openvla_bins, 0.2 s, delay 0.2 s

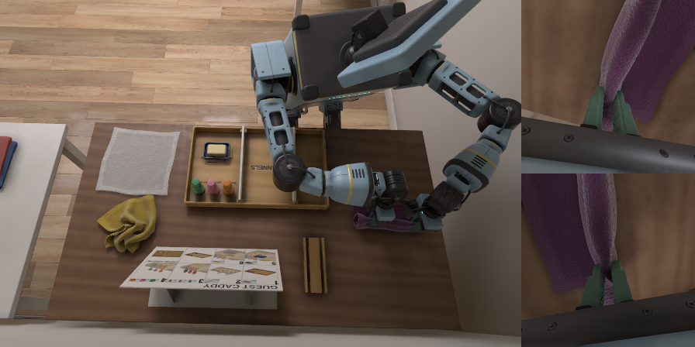R 387 159 1125, -1 59 80, -1 80 -59, 12. L 529 174 1118, -1 51 86, 2 -86 51, 14. Base. Camera 1157, 1 -39 -92

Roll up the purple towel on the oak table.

129 132 127 104 128 127 16 129 132 126 106 128 128 18 128 128 128
